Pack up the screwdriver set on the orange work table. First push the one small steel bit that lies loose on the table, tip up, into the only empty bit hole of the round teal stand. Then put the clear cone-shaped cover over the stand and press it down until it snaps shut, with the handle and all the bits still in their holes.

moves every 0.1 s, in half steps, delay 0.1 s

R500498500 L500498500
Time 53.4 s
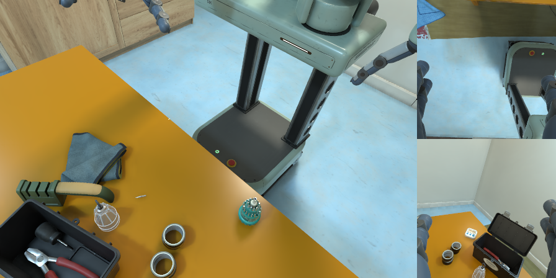C551 R467550356507508401407465491126t500425646i512574647m488574647e479549436 L586572334500600500430500571126t500575645i512426647m488426647e587522356

hold
hold
hold
R498500501
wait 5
R498504501 L498504501
R498516501e500518500 L498518501e500520500
R498536501e500536500 L498536501e500538500
R500552500e500552500 L498552501e500554500
R500560500e500560500 L500558500e500558500
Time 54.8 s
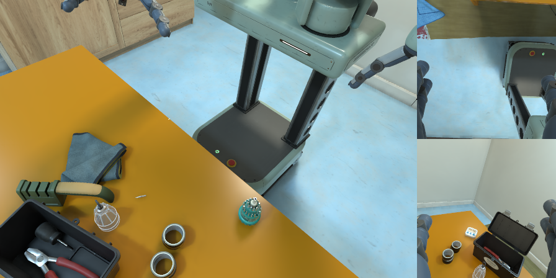C551 R467553356507508401407465491126t500425646i512574647m488574647e479552436 L585575334500600500430500571126t500575645i512426647m488426647e587525357

R500556500e500556500 L500556500e500556500
R500548500e500550500 L500548500e500550500
R500542500e500546500 L500542500e500546500
R498534501e500540500 L498534501e500538500
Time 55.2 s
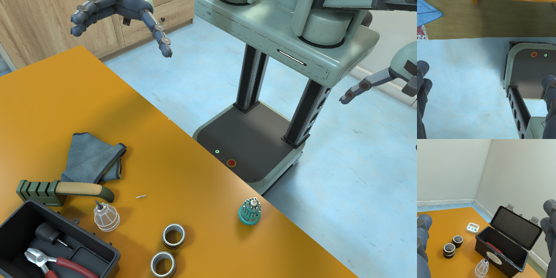C551 R467563356507508401407465491126t500425646i512574647m488574647e479561436 L586585334500600500430500571126t500575645i512426647m488426647e587534357

R498520501
R498506501
hold
L500500500
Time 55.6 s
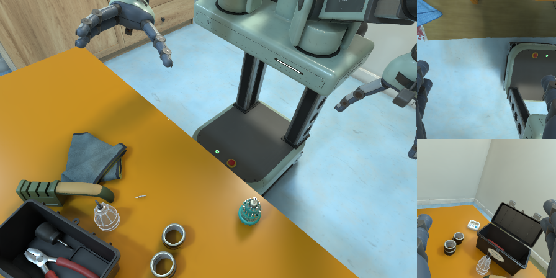C551 R467567356507508401407465491126t500425646i512574647m488574647e479566436 L585589334500600500430500571126t500575645i512426647m488426647e587539356

hold
hold
R495520515512498497500t500506500i500493500m500493500 L478504500500514500500t500494500i500507500m500507500
R489542531527498494500t500512500i500488500m500488500 L456510498500530500500t500488500i500512500m500512500
R484566549546500490500i500489500m500489500 L426518495497550499500t500488500i500512500m500512500
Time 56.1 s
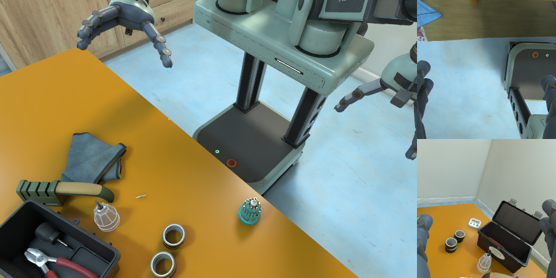C551 R467569357507511401407466489125t500428646i512570647m488570647e479566436 L584590333500600500433500574125t500572646i512430647m488430647e586539356

R480580558556502488500t500510499i500490499m500490499 L409522494497562499500t500490500i500511500m500511500
R479590563566506484500t500507500i500489500m500489500 L393526493498570501500t500493500i500511500m500511500
R478592566570510484500t500506500i500489500m500489500 L385528491500576500500t500494500i500511500m500511500
R477590564572516482500t500506500i500488500m500488500 L380530491500578500500t500495500i500511500m500511500
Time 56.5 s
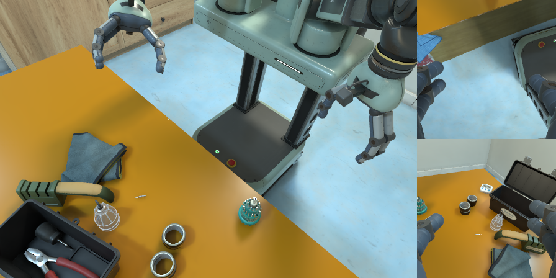C551 R464584367508542410404478481098t500441646i512556647m488556647e476563440 L568594332500600499464501593098t500559646i512444647m488444647e575542356

R479584561570520484500t500506500i500496500m500496500 L379530492500578500500t500494499i500511498m500511498
R481574552565524487500t500507500i500496500m500496500 L376530492500578500500t500493499i500511494m500511494
R484566546560524490500t500508500i500497500m500497500 L373530491500580500500t500492499i500512489m500512489
R486556537551522494500t500499500 L373532491500580500500t500491499i500513486m500513486
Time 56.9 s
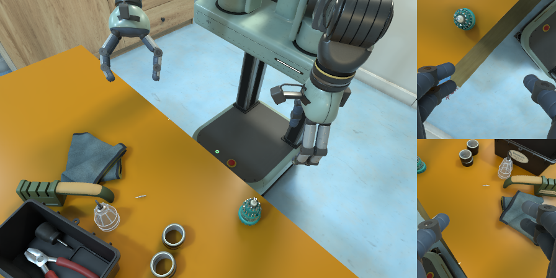C551 R461599378504574433401494487084t500448646i512548647m488548647e474560438 L547600331500600499511501599077t500552645i512458644m488458644e558546354

R489546531543520494500t500507500i500490499m500490499 L371532492498580501500t500491496i500511489m500511489
R492538524536516496500t500503500i500499500m500499500 L370534490499578503500t500491493i500511494m500511494
R495528518527514497500t500503500i500498500m500498500 L368534490499578503500t500490489i500510498m500510498
R498518511516508499500t500501499i500503500m500503500 L366534491500578500500t500488487i500513499m500513499
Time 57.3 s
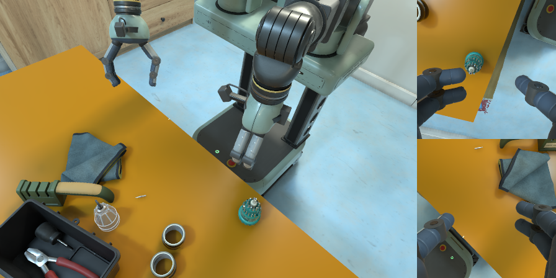C551 R459608383500588453400500498072t500453646i512543646m488543646e474559431 L524606329500600499555501583052t500541640i512472631m488472631e539550351

Ri500502500m500502500 L363534490498580501500t500490491i500511500m500511500
Rt500501500 L361534491498580501500t500492495i500505500m500505500
L359534491497580502500t500494499i500504500m500504500
L356534490497578502500t500494500
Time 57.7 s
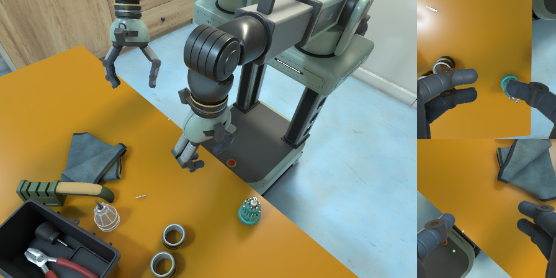C551 R458610384500590457400500501074t500454645i512545647m488545647e474559429 L501612327499600499588501548029t500529629i512483631m488483631e519555347

L356536490497578502500t500491500
L359540491497578502500t500493500
L369546492497576502500t500494500
L395560491498572501500t500495500
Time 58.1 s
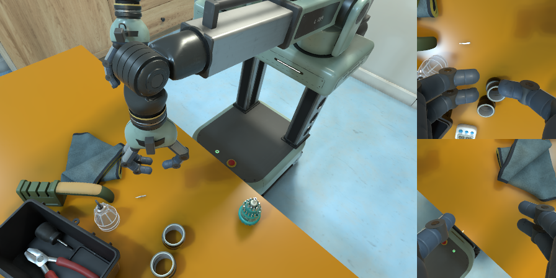C551 R458610384500591457400500501074t500454646i512545647m488545647e474559429 L476619325498600498600502503019t500520630i512485631m488485631e497560345

L426576495499566498500t500499499i500502499m500502499
L458584498501556497500t500498498i500503498m500503498
L483584499502546496500t500499500i500500499m500500499
L496572500502536496500i500499501m500499501
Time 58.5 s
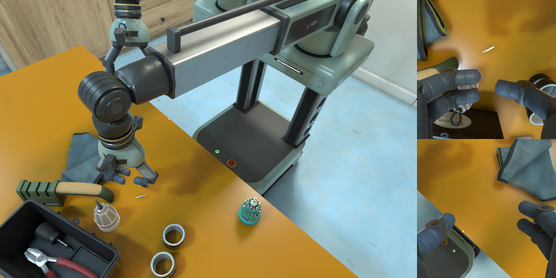C551 R458610384500590457400500501074t500454646i512545647m488545647e474559429 L463632324499600498594501465014t500517629i512486630m488486630e483570342

L500558500503526498500t500499501
L500536500502516499500i500499501m500499501
hold
hold
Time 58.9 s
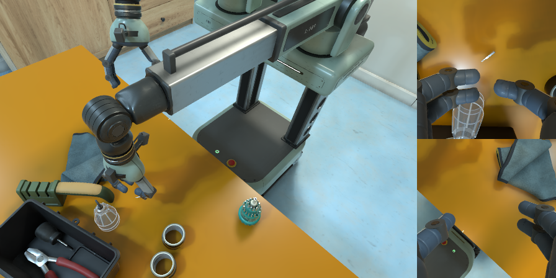C551 R458610384500590457400500501074t500454646i512545647m488545647e474559429 L463641324500600500588500452014t500516630i512485631m488485631e482580341

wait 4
L501496502
hold
hold
hold
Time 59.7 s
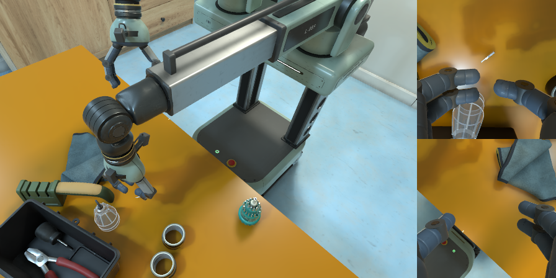C551 R458610384500590457400500501074t500454646i512545647m488545647e474559429 L463641324500600500587500451014t500516630i512485631m488485631e482580341

L502520503500502500500t500499500i500501500m500501500
L504542507
L504558509500504500500
L503558508
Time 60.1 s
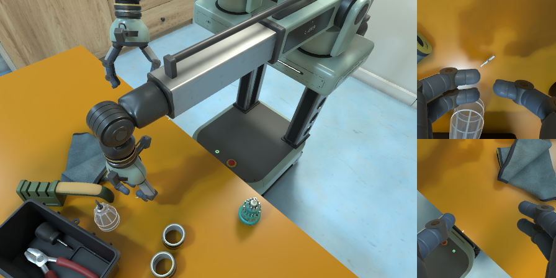C551 R458610384500590457400500501074t500454646i512545647m488545647e474559429 L463646325500600500587500451013t500516629i512486631m488486631e482583342

L500550504
L501538502
L500524500
hold
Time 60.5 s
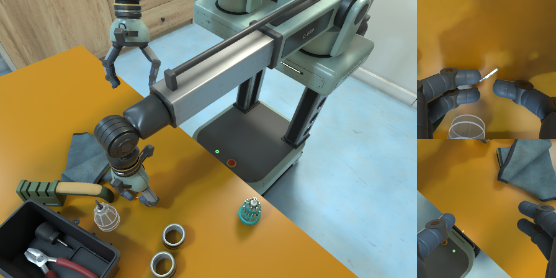C551 R458610384500590457400500501074t500454646i512545647m488545647e474559429 L464654326500600500586500450012t500515629i512486631m488486631e482591342

hold
L501498502
hold
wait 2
L499500498
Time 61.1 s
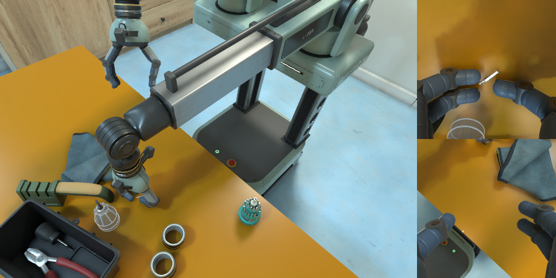C551 R458610384500590457400500501074t500454646i512545647m488545647e474559429 L464655326500600500586500450012t500515629i512486631m488486631e482592343

L499506498500502500500
L498510497500504500500
hold
L501508497
hold
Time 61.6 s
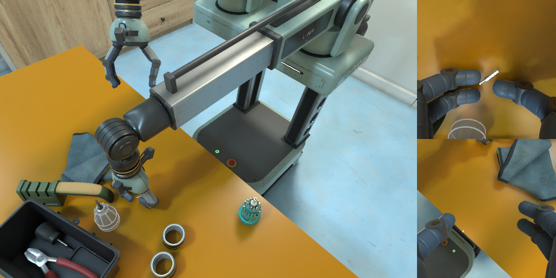C551 R458609385500590457400500501074t500454646i512545647m488545647e474559429 L463656326500600500586500448012t500515629i512486630m488486630e482592342

Li500499501m500499501
hold
Lt500501501
hold
L500506500t500496501i500504501m500504501
L500504500
Li500504501m500504501
L502502499t500496500i500505500m500505500
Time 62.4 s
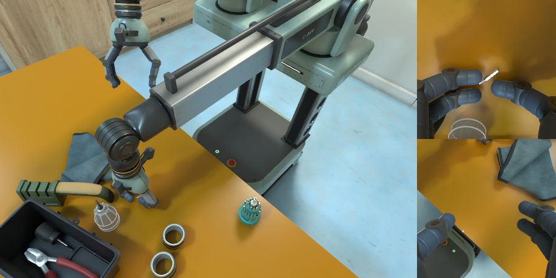C551 R458609385500590457400500501074t500454646i512545647m488545647e474559429 L463656326500600500586500448007t500512629i512488630m488489630e482592342

Li500505500m500505500
Lt500497500i500505500m500505500
L500500500t500497500
Lt500501500i500500501m500500501
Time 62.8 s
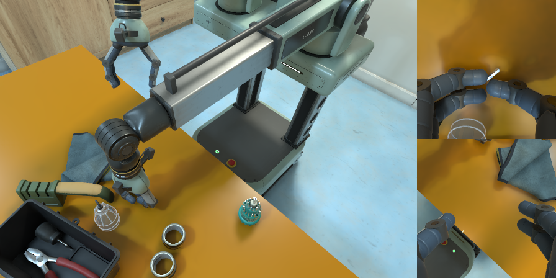C551 R458610384500590457400500501074t500454646i512545647m488545647e474559429 L463656325500600500586500448000t500509629i512494630m488494630e482592342

L500502500t500499499i500501499m500501499
Lt500498499i500502499m500502499
hold
hold
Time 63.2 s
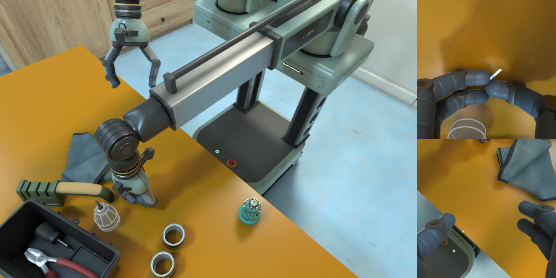C551 R458609384500590457400500501074t500454646i512545647m488545647e474559429 L463656325500600500586500448000t500507628i512495630m488496629e482592342

hold
hold
L500498500i500501500m500501500
Lt500503501i500496501m500496501
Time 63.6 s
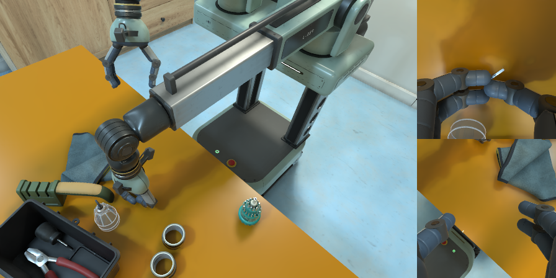C551 R458610384500590457400500501074t500454646i512545647m488545647e474559429 L463656325500600500586500448000t500506628i512496629m488496629e482592342

Lt500507501i500491501m500491501
Lt500509502i500490501m500490501
Lt500508501i500491501m500491501
Lt500506501i500493501m500493501
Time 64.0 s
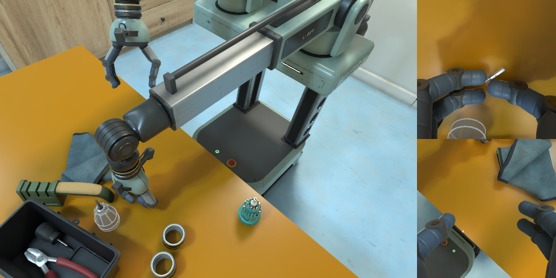C551 R458610384500590457400500501074t500454646i512545647m488545647e474559429 L463656325500600500586500448004t500511629i512490630m488490630e482592342

Lt500505501i500496501m500497501
hold
L501498502
L501496502
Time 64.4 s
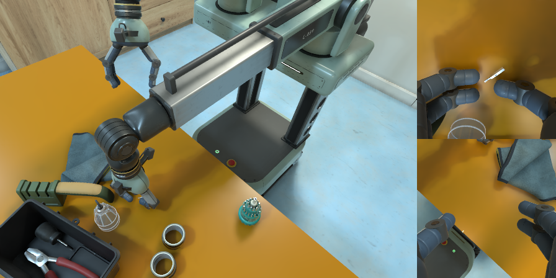C551 R458610384500590457400500501074t500454646i512545647m488545647e474559429 L463655325500600500586500448015t500517629i512485631m488485631e482592342

L503496501t500500501
L506496501t500498499i500501499m500501499
L507496500t500495498i500503499m500503499
L510496501
L508496502m500502499
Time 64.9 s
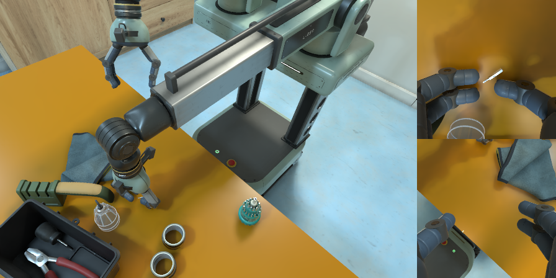C551 R458610384500590457400500501074t500454646i512545647m488545647e474559429 L464655326500600500586500448014t500516629i512485630m488486630e483592342

L506498501t500501501i500500501m500499500
L503498501
hold
hold
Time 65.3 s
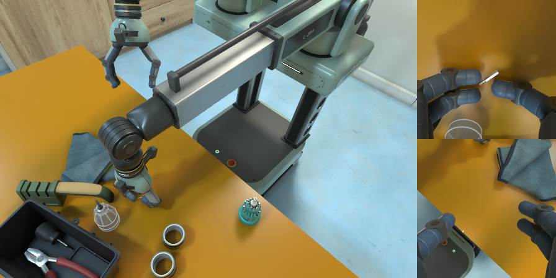C551 R458610384500590457400500501074t500454646i512545647m488545647e474559429 L465655326500600500586500448011t500515629i512486631m488486630e484592343

L500500500500502500500
L502504499500506500500
L502504499500508500500
hold
hold
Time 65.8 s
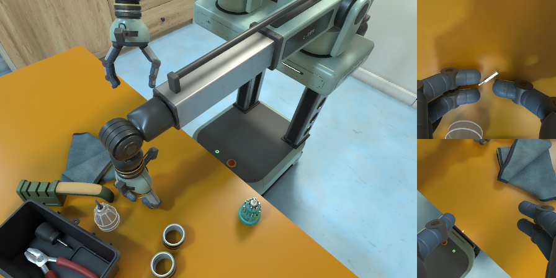C551 R458610384500590457400500501074t500454646i512545647m488545647e474559429 L465655326500600500584500446012t500515629i512486631m488486630e484592342

hold
Lt500495500i500505500m500504501
hold
Li500505500m500505500
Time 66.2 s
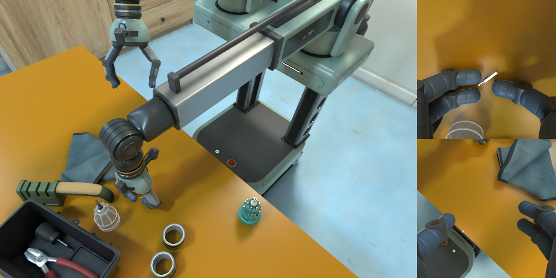C551 R458610384500590457400500501074t500454646i512545647m488545647e474559429 L465655326500600500584500445008t500513629i512488631m488487631e484592342

Lt500496500i500505500m500505500
Lt500497500i500505500m500505500
L500502500t500497500m500505500
Lt500496500i500503500
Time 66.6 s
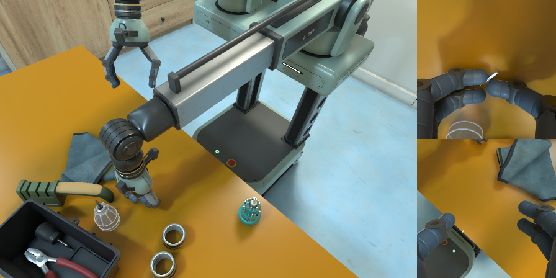C551 R458610384500590457400500501074t500454646i512545647m488545647e474559429 L465655326500600500584500445000t500508629i512494630m488493630e484592342

Lt500499499i500501499m500501499
L500500500t500498498i500502498m500501499
hold
L500500500t500498499i500503499m500502499
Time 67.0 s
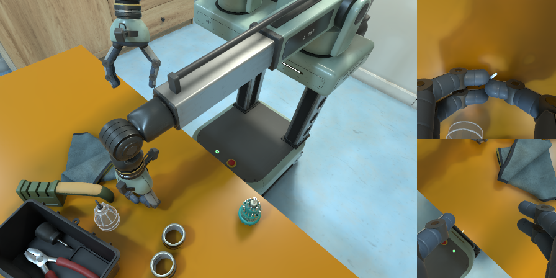C551 R458610384500590457400500501074t500454646i512545647m488545647e474559429 L465656325500600500584500445000t500507628i512495630m488495630e484592342

hold
hold
L500494500m500501500
L500486500
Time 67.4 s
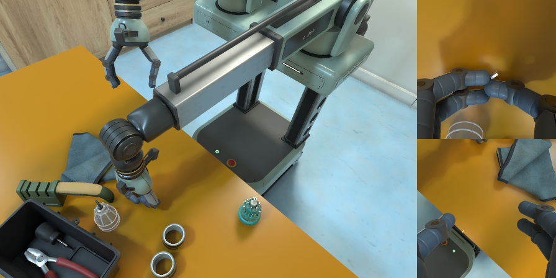C551 R458610384500590457400500501074t500454646i512545647m488545647e474559429 L465656325500600500584500445000t500507629i512495630m488496629e484592342

L503462501
L506436501500500504500
L517404501500502512500
R503498498 L531382499502504522500
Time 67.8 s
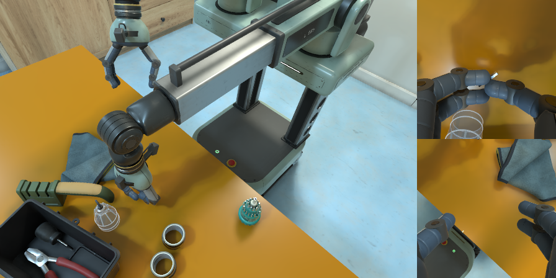C551 R458610384500590457400500501074t500454646i512545647m488545647e474559429 L466649326499600500584501445000t500507629i512495630m488496630e484588342

R520502483502496499500 L553370494505506530500
R538506464502490499500 L575372490509508540500
R562510441502484499500 L603394479515508545500
R580512425500480500500 L625420472518510550500
